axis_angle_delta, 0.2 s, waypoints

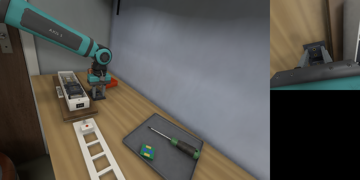R 693 160 20, 0 0 -100, -98 -20 0, 39. Camera 584 -435 389, 43 78 -45, 90 -39 19

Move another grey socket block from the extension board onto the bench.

position: 0.0 0.0 0.0; gripper: 5.3
